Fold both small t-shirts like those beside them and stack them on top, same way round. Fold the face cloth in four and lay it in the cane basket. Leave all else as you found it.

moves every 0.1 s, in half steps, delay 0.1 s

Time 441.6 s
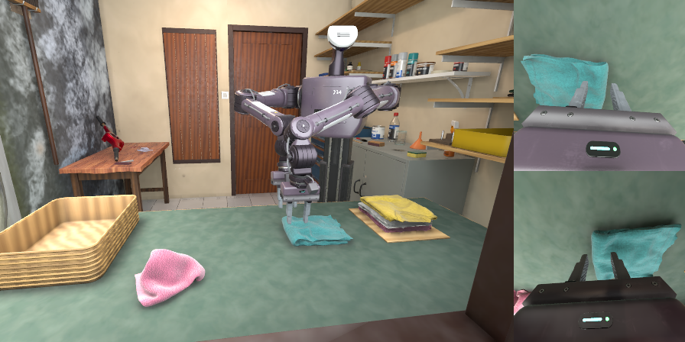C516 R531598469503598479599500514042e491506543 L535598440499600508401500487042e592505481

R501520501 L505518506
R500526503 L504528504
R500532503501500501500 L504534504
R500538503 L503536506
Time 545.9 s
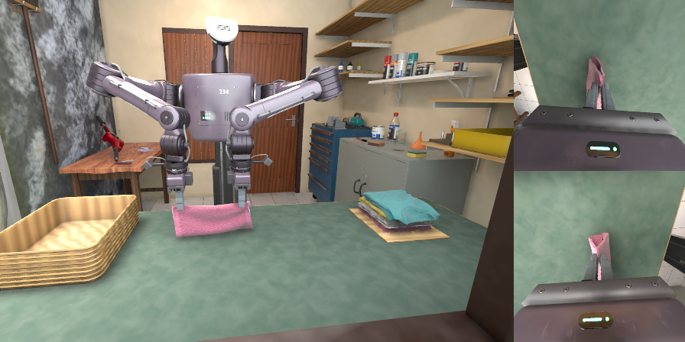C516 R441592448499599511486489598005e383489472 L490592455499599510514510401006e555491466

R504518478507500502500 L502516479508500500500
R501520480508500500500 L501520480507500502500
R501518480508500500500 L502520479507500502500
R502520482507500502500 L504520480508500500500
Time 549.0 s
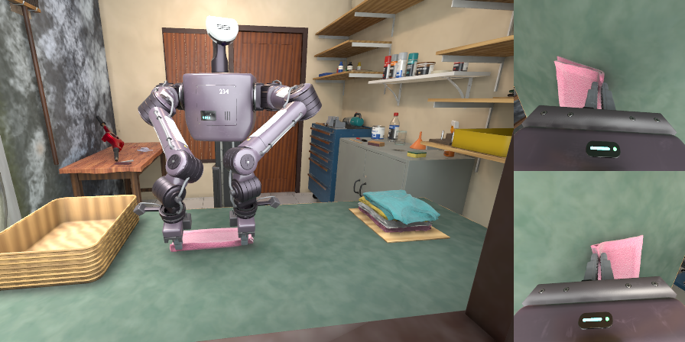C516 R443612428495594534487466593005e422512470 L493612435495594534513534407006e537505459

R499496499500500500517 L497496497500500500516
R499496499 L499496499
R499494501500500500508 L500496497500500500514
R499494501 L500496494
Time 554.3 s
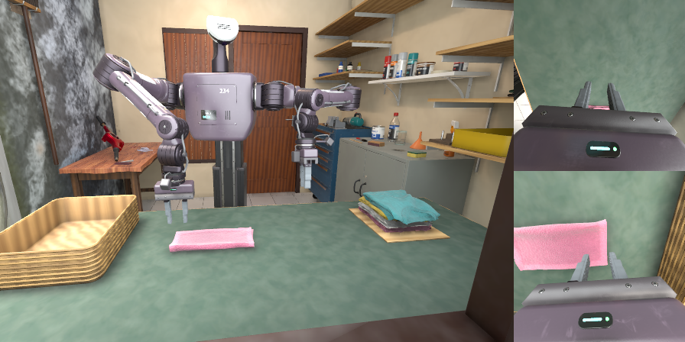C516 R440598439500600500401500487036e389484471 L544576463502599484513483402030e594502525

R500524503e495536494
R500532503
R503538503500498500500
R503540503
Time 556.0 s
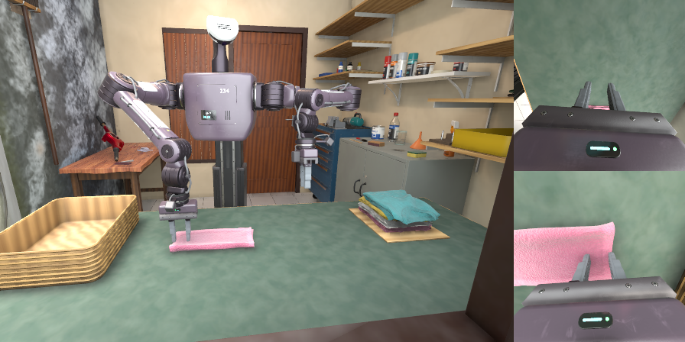C516 R442614439500600500401500486033e392497469 L544576463502599484513483402030e594502525

hold
hold
hold
R499502501
R499504501
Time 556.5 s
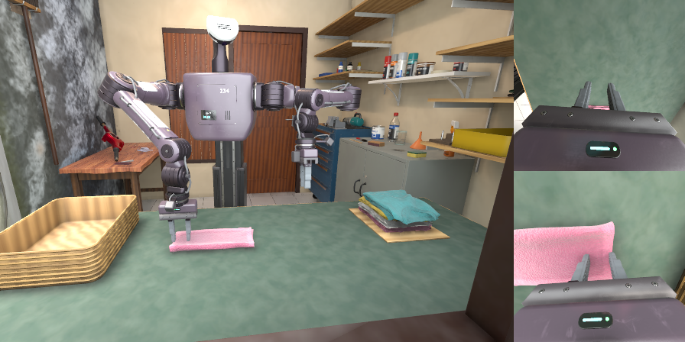C516 R442614439500600500401500486035e392497469 L544576463502599484513483402030e594502525

R499504501
R499504501
hold
hold
R499504501
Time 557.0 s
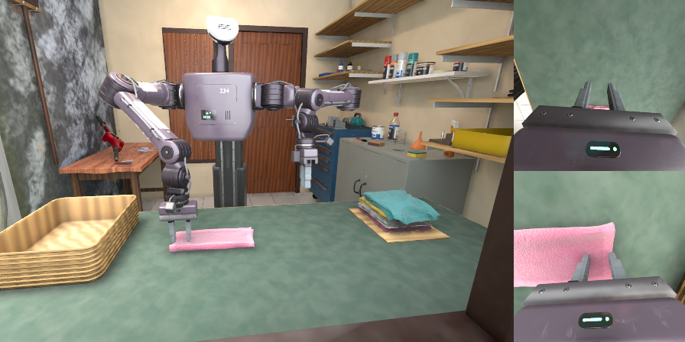C516 R442615439500600500401500486035e392497469 L544576463502599484513483402030e594502525

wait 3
R497504503
R499504501500500500495
R500504503
R503504503500500500490
R506504503
R504504504499500501494
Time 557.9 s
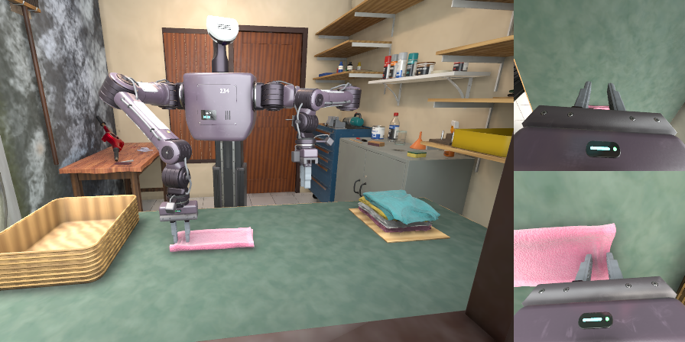C516 R442615439500600501401500486026e392498469 L544576463502599484513483402030e594502525

R506504503
R506506503500500500494
R507504505
R507504505500500497495
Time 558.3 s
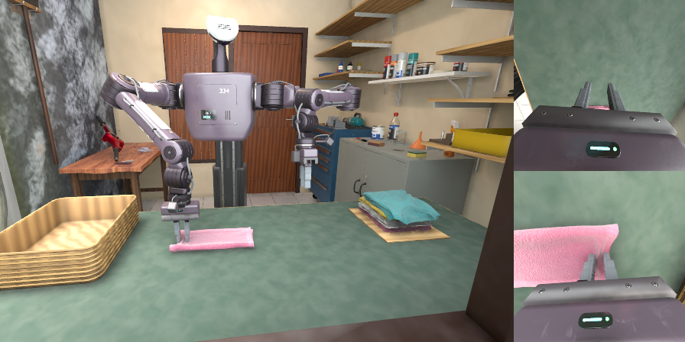C516 R443615439500600500401500486015e393498469 L544576463502599484513483402030e594502525

R508504503
R507504505500500500497
R508504503
R507504505
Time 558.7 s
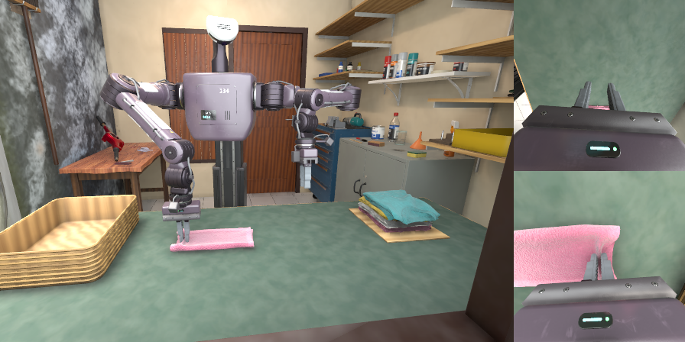C516 R445615439500600500401500487006e394498468 L544576463502599484513483402030e594502525

R508504506
R508504506
hold
hold
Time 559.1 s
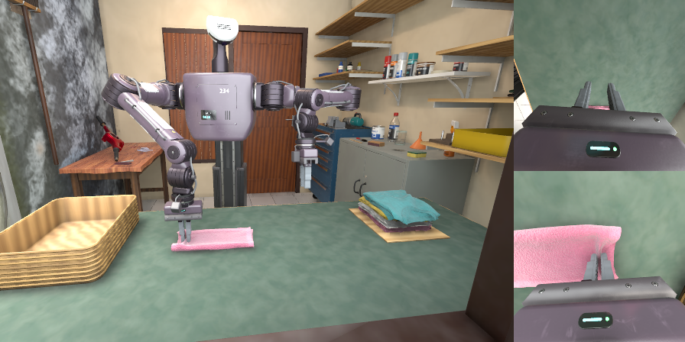C516 R446615440500600500401500487006e395498468 L544576463502599484513483402030e594502525

hold
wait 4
R503502503 L505498506499498499500
R504498504 L514498509
R504494504 L522496512497496497500
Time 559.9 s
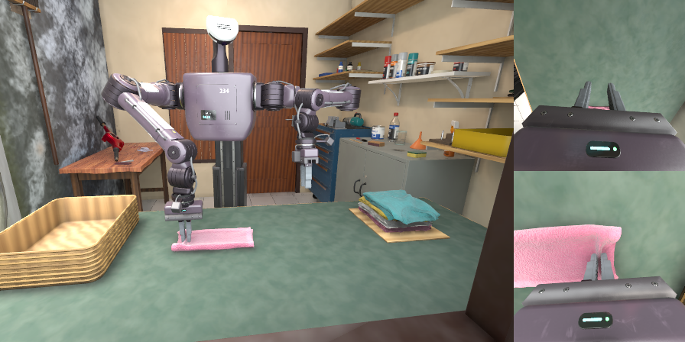C516 R446614440500600500401500486006e395498468 L547576464503598483515483403030e594502527

R504490504500500500500 L529496517497494497500e503498533
R503486503500500503500 L536496522496494496500e501492540
R503482503 L540496523497494494500e499492544
R504482502 L543494523497492494500
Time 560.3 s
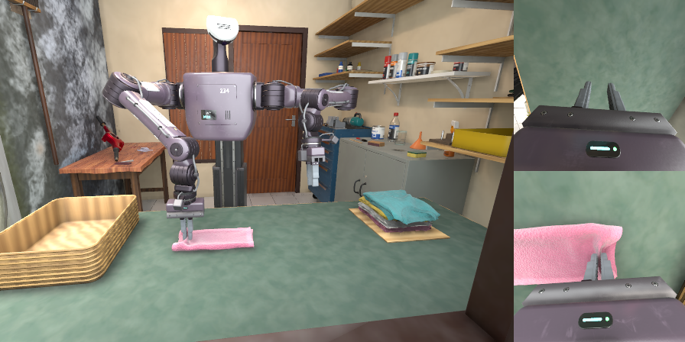C516 R447612440498600500401498486006e396496468 L554576468507598481518480404030e594502537

R504482502499500501500 L541494522496492496500e495486545
R503484503 L543494523496492496500e492478548
R503482503500500503500e503496500 L543494523497492494500e491476546
R503482503e508494500 L543496523497492494500e491476543
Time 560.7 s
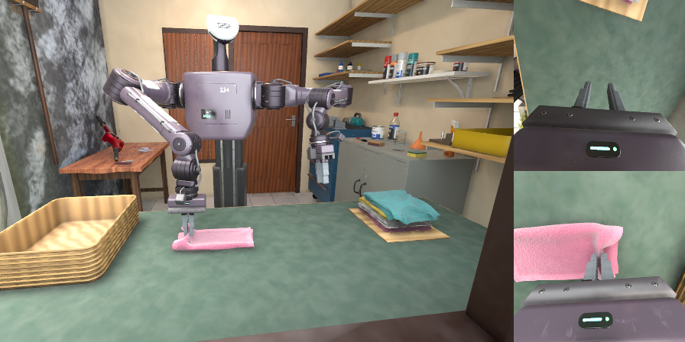C516 R448608440497600500401497486006e396495468 L564575472512597479523477406030e593497549

R503482503 L540496523496494496500e485474540
R501484501500500503500 L539494519496494496500e487470539
R501488504 L533496519497494497500e487472531
R503488500 L523496514497496497500e489474518
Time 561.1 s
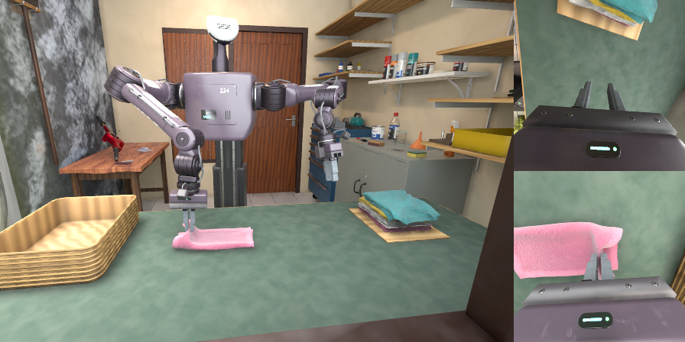C516 R449605440495600500401495486006e398492468 L573574476516596478527474407030e589491558

R501492501 L515498511497496497500e492482510
L507496505499498499500
L501498504
hold
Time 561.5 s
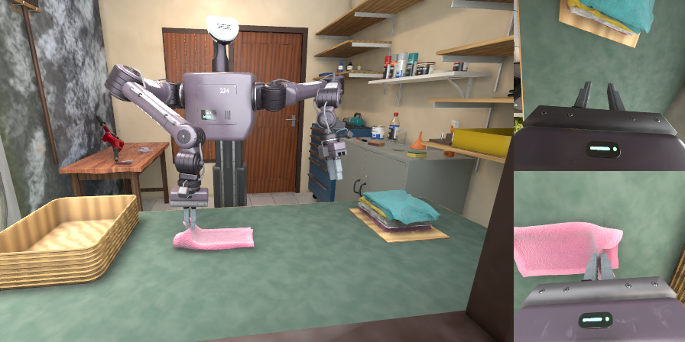C516 R449604440496600500401496486006e398492468 L575574477517596477528473408030e588489560

hold
R496502501499500499500
R494508503499500496500
R491514502500500492500
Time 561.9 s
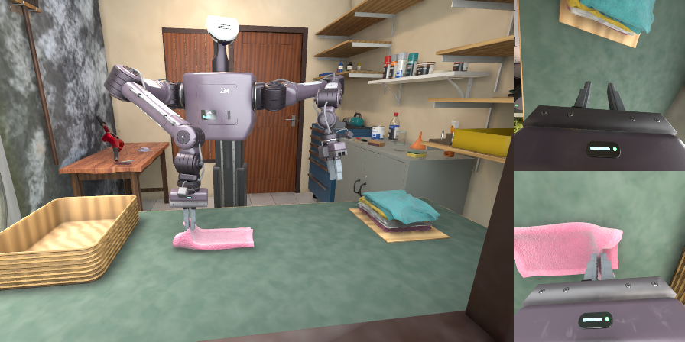C516 R449605440497600499401497486006e397492468 L575574478517596477528473408030e588489560

R491518502502500490500
R490522501502500490500
R491524502501500489500 L499498501
R494524503499500490500
